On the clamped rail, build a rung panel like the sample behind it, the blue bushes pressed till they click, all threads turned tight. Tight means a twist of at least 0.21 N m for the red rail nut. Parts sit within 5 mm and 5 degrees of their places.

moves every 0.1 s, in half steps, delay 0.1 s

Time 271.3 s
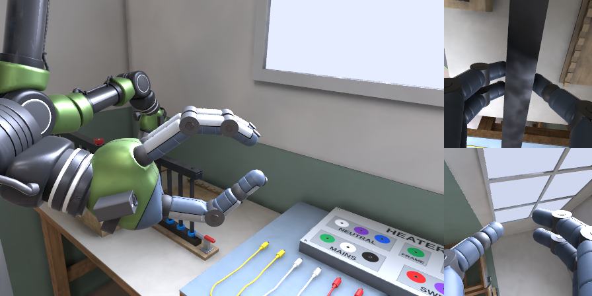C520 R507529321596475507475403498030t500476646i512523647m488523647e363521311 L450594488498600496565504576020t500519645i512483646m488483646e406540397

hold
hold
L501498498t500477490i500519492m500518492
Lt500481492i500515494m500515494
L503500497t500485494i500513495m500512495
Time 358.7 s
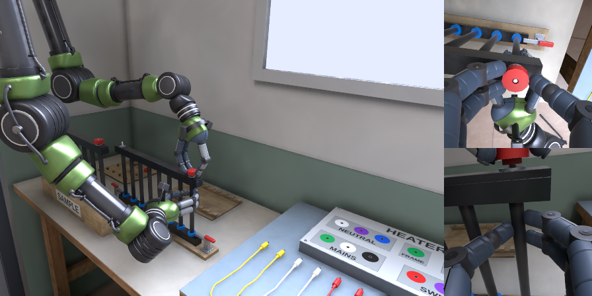C520 R482612458557500582582500443008t500488645i512513646m488513646e410545404 L483593459500600499578500438022t500519645i512479647m488481647e388542500

L497502500502580501500t500486494i500513496m500514496
L499500502500616500500m500512496
L500498500498628499500t500485494i500512496m500513495
L500498500498632499500t500483492i500513495m500514494
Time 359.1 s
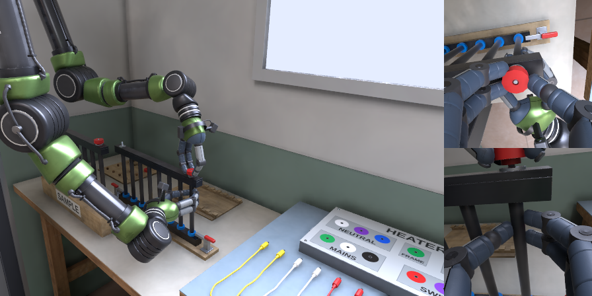C520 R482612458557500582582500443008t500488645i512513646m488513646e410545404 L483593459499600501549501413017t500517644i512482646m488483646e392541499

L500498500498632499500t500481491i500515494m500516493
L498498499497632500500t500479490i500517494m500518493
L498498499499630502500i500517493
L498496499499596502500
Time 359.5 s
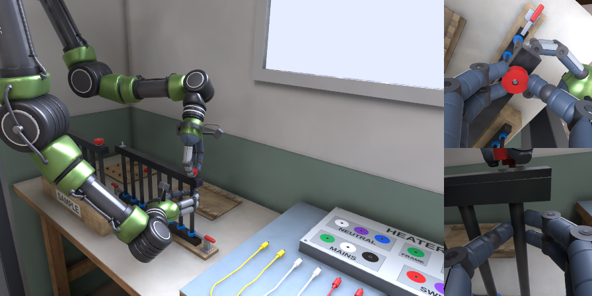C520 R482612458558500582582500442008t500488645i512513646m488513646e410545404 L483593459501600500469501405016t500516644i512483646m488484646e404537498

hold
L499496502500516500500
L499496502500504500500
hold
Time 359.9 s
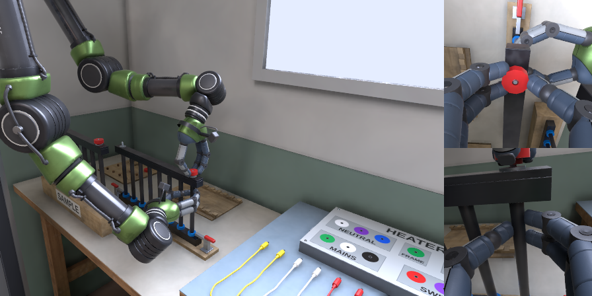C520 R482612458558500582582500442008t500488645i512513646m488513646e410545404 L483593459500600500433500426016t500516644i512483646m488484646e411533495

hold
Lt500482492i500514495m500515494
R494500501 L500496500500492500500t500492497i500506498m500507498
L500496500500454500500t500501500i500499500m500499500
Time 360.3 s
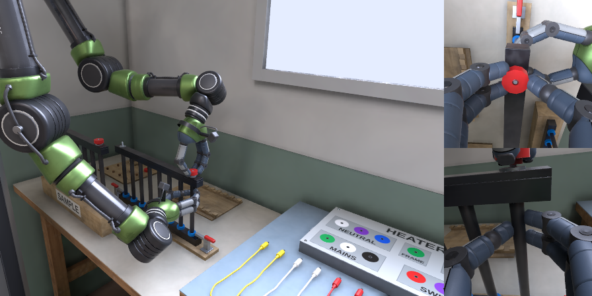C520 R482612458558500582582500442008t500488645i512513646m488513646e410545404 L483593459500600500433500426016t500516644i512483646m488484646e412533495

R493500503 L497496500500410500500t500502500i500498500m500498500
L496496502500382500500t500502500i500497500m500497500
L495498504498372499500
L496498502498370499500
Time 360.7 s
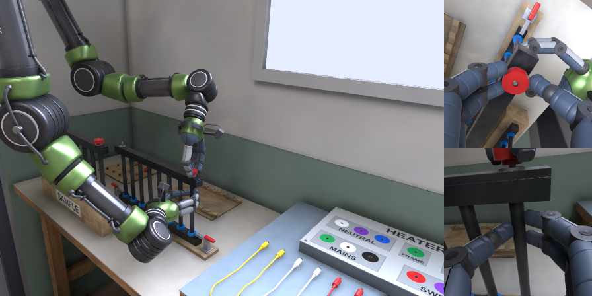C520 R482612458557500582582500443008t500488645i512513646m488513646e409545404 L483593459500600501480500402023t500520644i512480646m488480647e405536497

L496500499498368499500
L497500498500368500500m500501499
L497500498498376499500
L498498499500414497500
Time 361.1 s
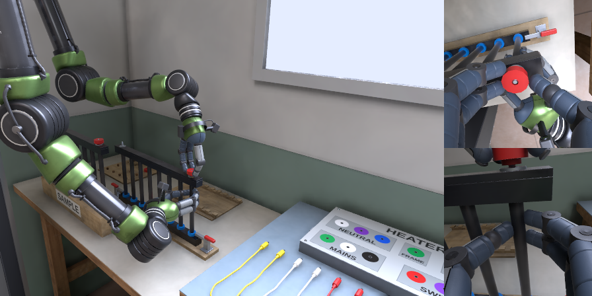C520 R482612458557500582582500443008t500488645i512513646m488513646e409545404 L483593459499600500558501419023t500520644i512479646m488479646e392541500

hold
hold
L497500500500498500500
hold
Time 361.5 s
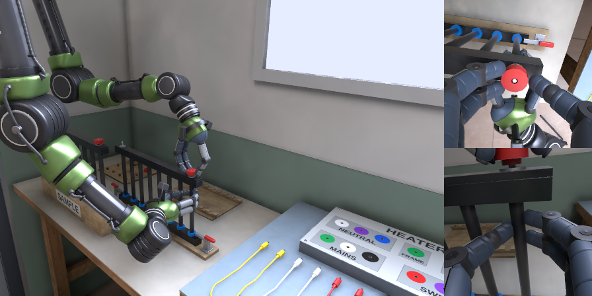C520 R482612458557500582582500443008t500488645i512513646m488513646e409545404 L483593459500600500579500438023t500520644i512479646m488479646e388542499

hold
L497498500
hold
L497498500
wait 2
L493498503t500498501i500499500m500503501
L492498504
L492500504t500497501m500504501
L496502502500508500500t500501500m500501500
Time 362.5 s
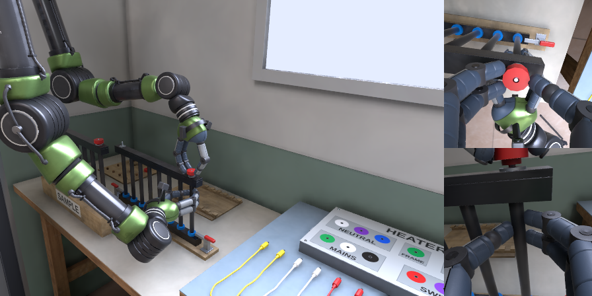C520 R482612458557500582582500443008t500488645i512513646m488513646e409545404 L483593459500600500579500438022t500519645i512479646m488481647e388543500

L496502502500546500500t500491497i500507499m500506498
L499502502500588500500t500482492i500514496m500513495
L499500502500618500500t500476488i500519493m500518492
L499498502500630500500i500516494
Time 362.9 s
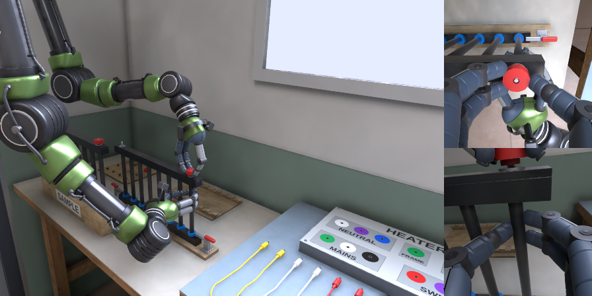C520 R481612459557500582582500443008t500488645i512513646m488513646e409545404 L482593459500600500561500421018t500517645i512481646m488484646e390542500

L500498500498632499500t500477489i500517493m500518492
L500498500498634499500t500478490i500517494
L498498499497634500500
L498496499499626502500
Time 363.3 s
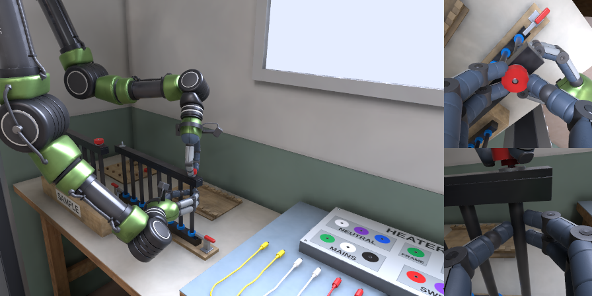C520 R482612459557500582582500443008t500488645i512513646m488513646e409545404 L482593460501600501486501401016t500516644i512482645m488485646e401538498

L498496499499586502500
L498496499499544502500
hold
hold
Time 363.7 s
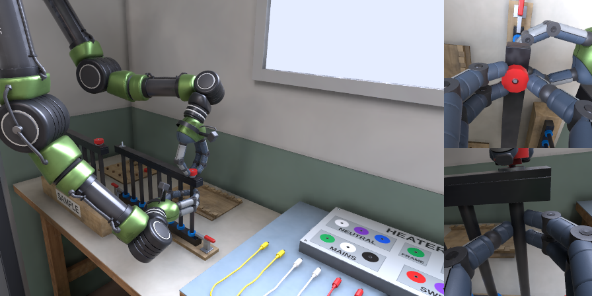C520 R482612458558500582582500442008t500488645i512513646m488513646e409545404 L483593459500600500434500425016t500516644i512482645m488485646e410533496

hold
Lt500483493i500513495m500514495
L499496502500492500500t500494498i500505499m500505499
L499496502500454500500t500501500i500499500m500499500
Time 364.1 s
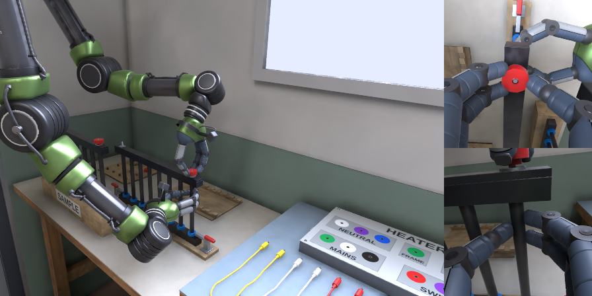C520 R482612458558500582582500442008t500488645i512513646m488513646e409545404 L482593459500600500433500426016t500516644i512482645m488485646e411533495

L499496502500412500500t500502500i500498500m500498500
L497496500500382500500t500502500i500497500m500497500
L494498501498370499500
L494498501498368499500t500500499
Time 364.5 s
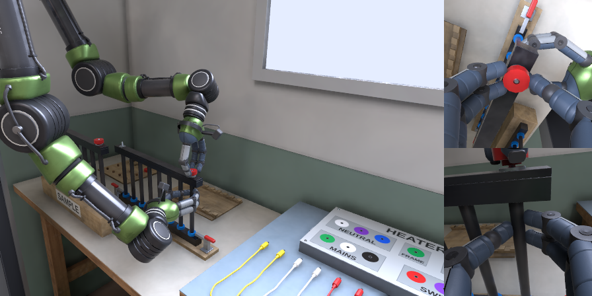C520 R482612458557500582582500443008t500488645i512513646m488513646e409545404 L483593459500600501470501404022t500520645i512480646m488482646e404537498

L496500502498368499500i500501500m500500499
L497498500498370499500
L498498499498378499500
L500498497500414497500
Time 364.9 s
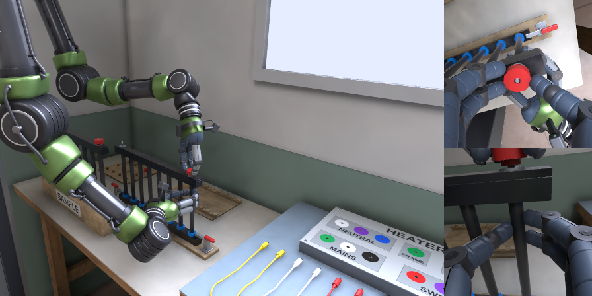C520 R482612459557500582582500443008t500488645i512513646m488513646e409545404 L482593460499600500550501413023t500521644i512479646m488481646e391542500

hold
hold
hold
hold
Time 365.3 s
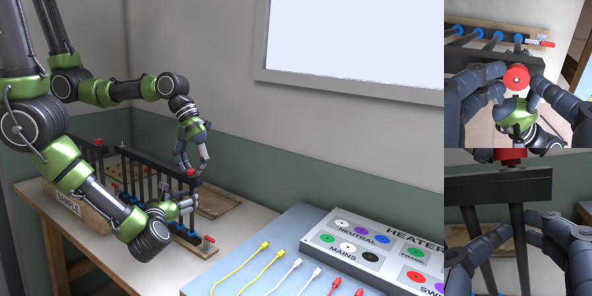C520 R482612458557500582582500443008t500488645i512513646m488513646e409545404 L483593459500600500578500438023t500520644i512480646m488481645e388543500

Lt500499502i500502501m500502501
L496498502i500503501
Lt500498501i500504500m500503501
L496500502t500499500i500501500m500499500
Lt500492497i500505498m500504498
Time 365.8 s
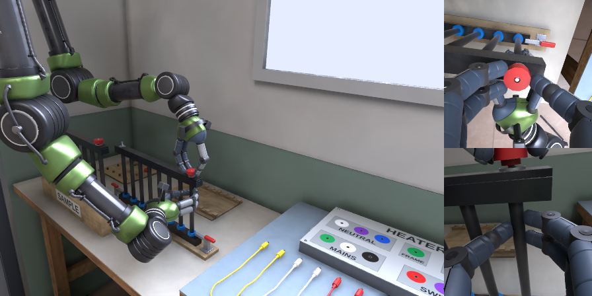C520 R482612458557500582582500443008t500488645i512513646m488513646e409545404 L483592459500600500578500438021t500520646i512482647m488483647e388543500

Lt500486494i500510496m500509496
Lt500482492i500514495m500513495
hold
L497500500500506500500t500484494m500511497
L497500500500544500500m500510497
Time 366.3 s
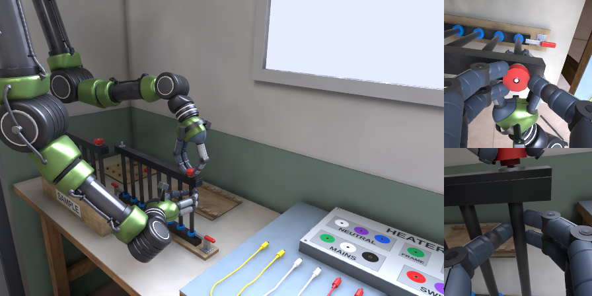C520 R482612459557500582582500443008t500488645i512512645m488513646e409545404 L482593460500600500578500438017t500518644i512483646m488485645e387543500

L496500502500588500500
Ri500482491m500480490 L499500502500620500500t500483493i500514495m500511496
L499500502497630500500t500481492i500516494m500513495
L500500500497632500500t500479490i500518493m500515494
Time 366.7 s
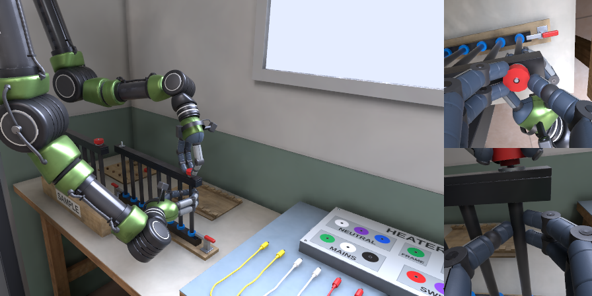C520 R481612459557500582582500443008t500488645i512512645m488513646e409545404 L482593460500600501545501411017t500518644i512483646m488485645e392542500

L500500500497632500500t500478490m500516494
L498500499500634500500
L497500500499626502500
L496498499499588502500
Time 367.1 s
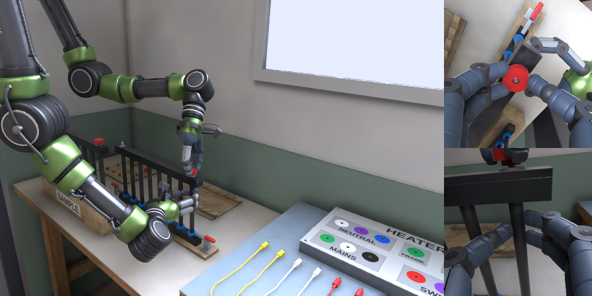C520 R482612459557500582582500443008t500488645i512513645m488513646e410545404 L483593460501600500466501406016t500517644i512483646m488485645e404537498

L497498500
hold
Lt500484494i500515495m500512496
Lt500486494i500513495m500510496
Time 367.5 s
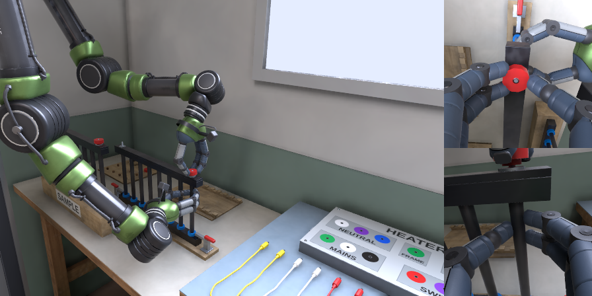C520 R482612458558500582582500442008t500488645i512513645m488513646e409545404 L482593460500600500433500426016t500517644i512483646m488485645e411533496

Lt500489496i500510496m500508497
Lt500496499i500503499m500503499
R498500499 L498498499500494500500t500501500i500499500m500499500
L497498500500456500500t500502500i500498500m500498500
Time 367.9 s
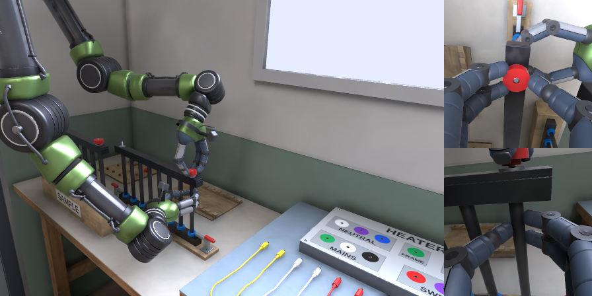C520 R482612458558500582582500442008t500488645i512513645m488513646e409545404 L482593460500600500433500426018t500518645i512482646m488484646e411533495

L497498500500412500500t500502499i500497500m500497500
L496498502500380500500i500498500m500498500
L496498502498370499500
L496498502498370499500
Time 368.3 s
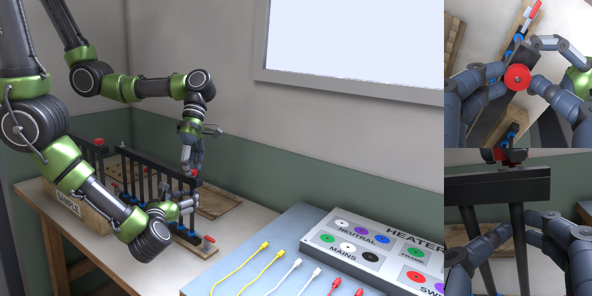C520 R482612458557500582582500443008t500488645i512513645m488513645e410545404 L483593460500600501481501402024t500521644i512479646m488481646e404537498

L497498500498370499500
L497498500498368499500t500499500
L498498499498376499500
L498498499500414497500
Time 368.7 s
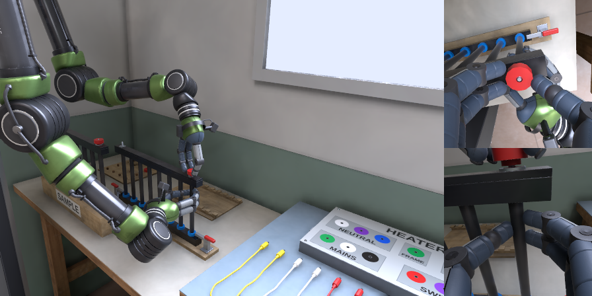C520 R482612458557500582582500443008t500488645i512513645m488512645e410545404 L482593460499600500559501419025t500522644i512479646m488481646e391542500

L498498499500458497500t500498500
Lt500497500
hold
hold
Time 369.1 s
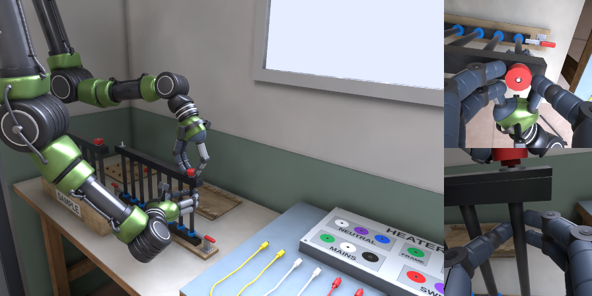C520 R482612458557500582582500443008t500488645i512512645m488512645e410545404 L482592460500600500579500438024t500521645i512479646m488481646e387543500

L497500500t500501501i500503501m500502501
Lt500502501i500504501m500503501
Li500504500
Lt500498499i500502499m500501499
L499500502t500489496i500507497m500506497
Lt500480492i500513495m500513495
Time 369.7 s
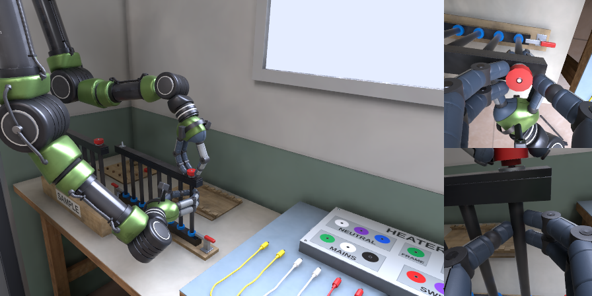C520 R482612458557500582582500443008t500488645i512512645m488512645e410545404 L482593460500600500578500438023t500523646i512483647m488484647e387543500

Lt500475489i500517493m500517493
Lt500477490
L497500500500508500500i500517493m500517493
L497500500500546500500
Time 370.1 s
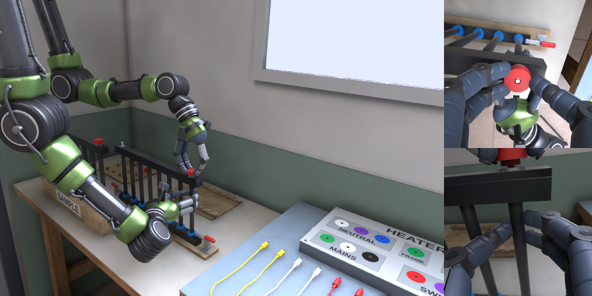C520 R482612458557500582582500443008t500488645i512512645m488512645e410545404 L483593460500600500579500438017t500519644i512485646m488485645e387543500

L497500500500588500500
Rt500522488i500483492m500481491 L499500502500618500500
L499500502498630499500
L500500500497632500500
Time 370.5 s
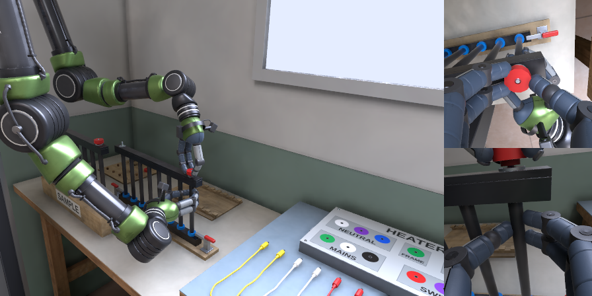C520 R482612458557500582582500443008t500488645i512512645m488512645e410545404 L482593460500600501545501411017t500519644i512485646m488486645e392541500

L498498499497632500500
L498498499499632502500
L498498499499626502500
L498498499499586502500
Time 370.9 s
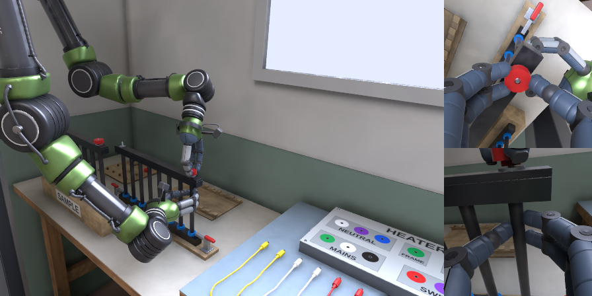C520 R482612458557500582582500443008t500488645i512512645m488512645e410545404 L483593460501600500466501406017t500519644i512485646m488486645e405537498

L497498500499542502500
hold
hold
hold
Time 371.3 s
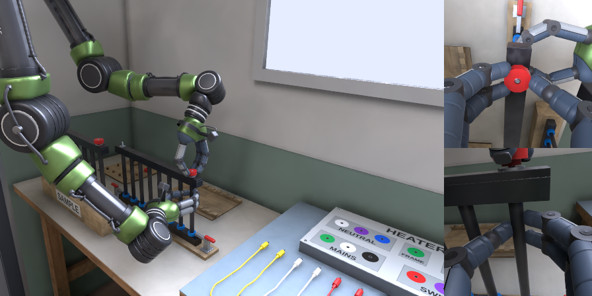C520 R482612458557500582582500443008t500488645i512512645m488512645e409545404 L483593460500600500433500426017t500519644i512485646m488486645e411533495

L497498500500500500500t500484494i500513495m500513495
L498496499500494500500t500494498i500505498m500504498
L498496499500456500500t500501500i500499500m500499500
L497498500500412500500t500502500i500498500m500498500
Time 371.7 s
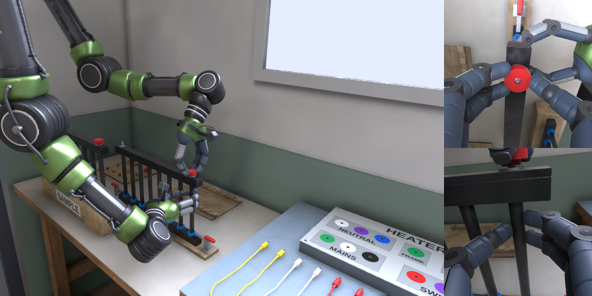C520 R482612458557500582582500443008t500488645i512512645m488512645e410545404 L483593460500600500434500425017t500519644i512484646m488485645e411533495

L496498502500380500500t500502500i500498500
L495498504498370499500m500499500
L496498502498368499500
L497498500498368499500
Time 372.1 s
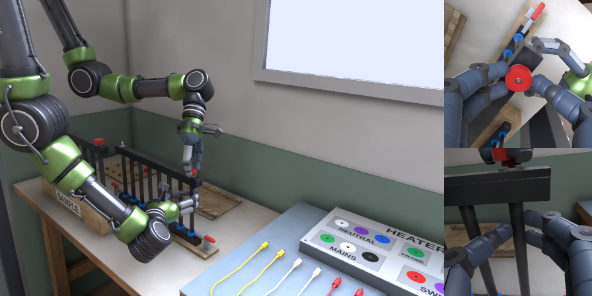C520 R482612458557500582582500443008t500488645i512512645m488512645e410545404 L483593460499600501491501400023t500522644i512482646m488483645e401538499

L498498499498368499500
L497498498500376497500t500499499
L500498497500416497500
L498498499500458497500
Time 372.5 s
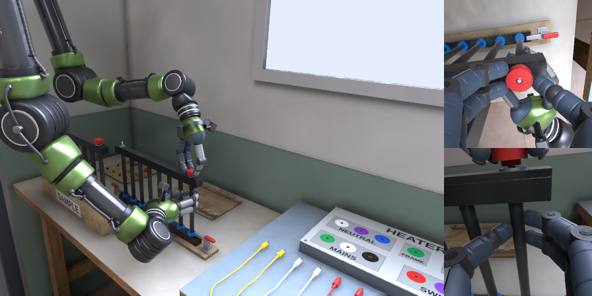C520 R482612458557500582582500443008t500488645i512512645m488512645e410545404 L482593460499600500566501425024t500523644i512482646m488483646e389542500

hold
Lt500499500
hold
Lt500504502i500502501m500502501
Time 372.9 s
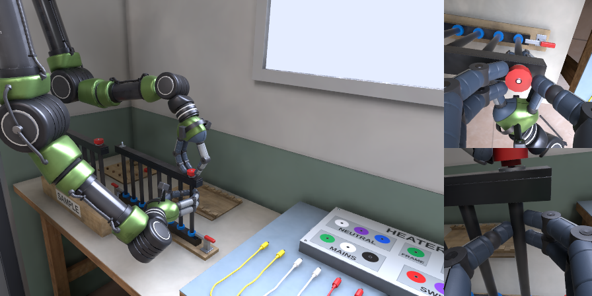C520 R482612458557500582582500443008t500488645i512512645m488512645e410545404 L483593460500600500579500438023t500522644i512482646m488482646e387543500

Li500503501m500503501
L498500499t500502501i500501500m500500501
Lt500490498i500506498m500506498
L498500499500508500500t500480493i500513495m500513495
L497500500500546500500t500475489i500518492m500518492
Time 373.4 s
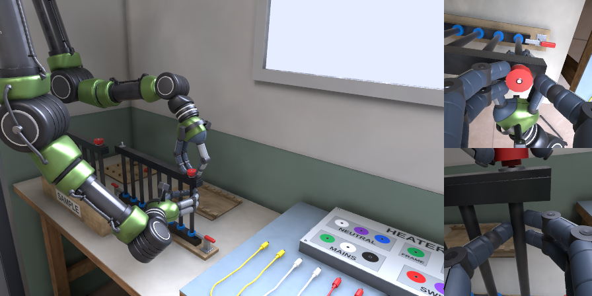C520 R482612458557500582582500443008t500488645i512513645m488512645e410545404 L483593459500600500579500438022t500523645i512484646m488484647e388543500

L497500500500588500500t500478490
L499500502500618500500i500519492m500518492
L500498500498630499500t500479491
L500498500498632499500
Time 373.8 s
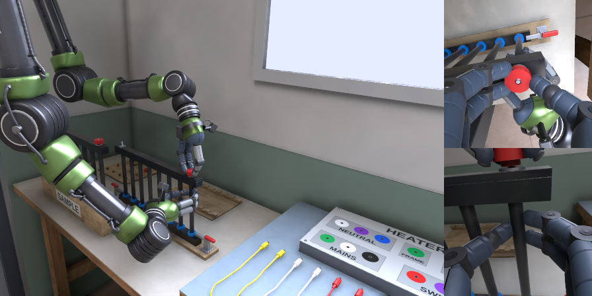C520 R482612458557500582582500443008t500488645i512512645m488512645e410545404 L482593460500600501545501411016t500519644i512485646m488486646e392541500

L500498500497632500500
L498498499499632502500
L498498499499624502500
L497498498499586502500
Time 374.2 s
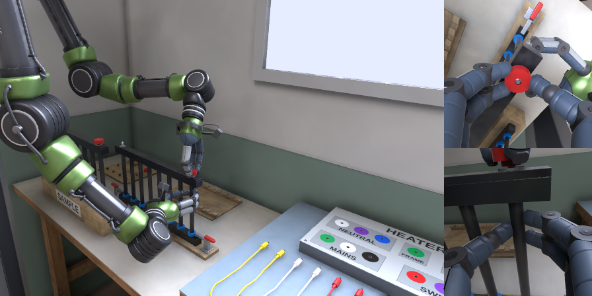C520 R482612458557500582582500443008t500488645i512512645m488512645e410545404 L483593460500600500465500406016t500519644i512486646m488486645e405536498

L496498499499542502500
hold
L496498502500502500500
hold
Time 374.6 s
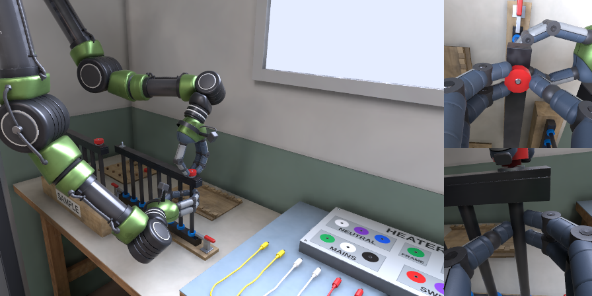C520 R482612458557500582582500443008t500488645i512512645m488512645e409545404 L483593459500600500433500426016t500519644i512485646m488486645e411533495

hold
L498496499t500484494i500514494m500513495
L498496499500492500500t500494498i500505498m500505498
L497496500500454500500t500501500i500499500m500499500
